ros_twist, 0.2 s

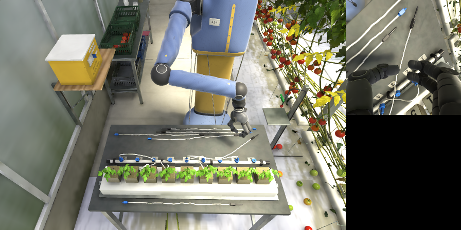R 659 172 902, 25 18 -95, 55 78 29, 17, tips 0 -20 159, 15 19 160, -15 19 160. Base. Camera 1507 -84 2056, -63 -13 -77, -15 99 -4

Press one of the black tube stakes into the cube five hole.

twist: {linear: {x: -0.058, y: 0.156, z: -0.020}, angular: {x: -0.30, y: 0.47, z: -0.47}}
gripper: {position: 0.017}
thumb: {thumb_x: 0.000, thumb_y: 0.000, thumb_z: 0.000}
index: {index_x: 0.000, index_y: 0.000, index_z: 0.000}
middle: {middle_x: 0.000, middle_y: 0.000, middle_z: 0.000}
cmd_vel: {linear: {x: 0.000, y: 0.000}, angular: {z: 0.00}}
